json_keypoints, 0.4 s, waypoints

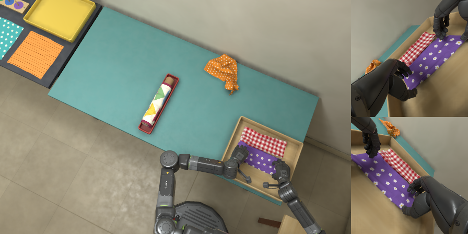R 563 -199 45, 12 5 -99, 96 23 13, 44, tips 14 17 124, 21 76 126, 4 77 125, -12 76 122, -28 78 110. L 553 -6 44, 12 -5 -99, -96 25 -13, 44, tips 15 -18 124, 21 -76 125, 4 -76 125, -13 -77 122, -28 -79 110. Base. Camera 192 242 1626, 26 11 -96, 41 -91 1
{"right": {"points": [548.6, -204.4, 163.8, 532.5, -206.4, 40.7, 594.0, -191.4, 48.9], "thumb": [14.5, 17.4, 124.3], "index": [21.0, 76.0, 125.5], "middle": [3.8, 76.6, 125.3], "ring": [-12.4, 76.4, 122.0], "little": [-27.6, 78.4, 109.7]}, "left": {"points": [538.6, 0.1, 163.3, 522.6, 2.0, 40.1, 583.9, -14.0, 48.5], "thumb": [14.9, -17.6, 124.4], "index": [21.4, -76.4, 125.2], "middle": [4.0, -76.4, 125.3], "ring": [-12.7, -77.0, 121.7], "little": [-27.7, -79.0, 109.7]}, "base": [0.0, 0.0, 0.000]}

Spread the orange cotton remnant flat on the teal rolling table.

{"right": {"points": [547.0, -201.2, 196.7, 534.2, -201.9, 73.2, 595.8, -187.9, 83.3], "thumb": [14.6, 17.1, 124.3], "index": [20.9, 76.0, 125.5], "middle": [3.8, 75.9, 125.2], "ring": [-12.4, 76.5, 121.9], "little": [-27.6, 78.6, 109.7]}, "left": {"points": [537.9, 7.2, 196.5, 525.3, 8.2, 72.9, 586.8, -6.9, 83.2], "thumb": [15.0, -17.3, 124.4], "index": [21.3, -76.8, 125.1], "middle": [4.0, -76.8, 125.2], "ring": [-12.7, -76.4, 121.7], "little": [-27.6, -79.2, 109.7]}}
